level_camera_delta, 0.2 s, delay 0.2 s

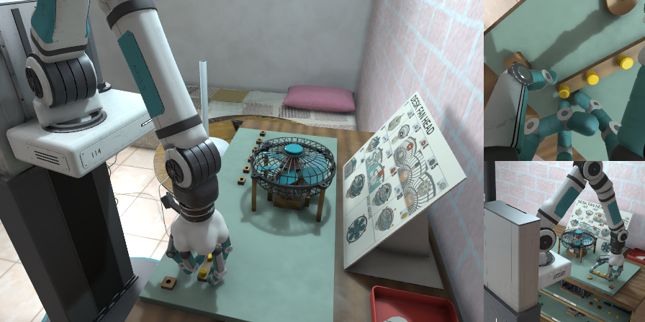R -77 526 452, 0 100 0, 99 0 -16, 33, tips 0 -28 146, 110 -36 130, 12 19 148, -14 19 147, 20 7 93. Base. Camera 567, 0 52 85, 100 0 0

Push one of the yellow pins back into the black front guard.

R500499500500500500492t500507501i501500499m500498500r501497500l500500500 B500500500
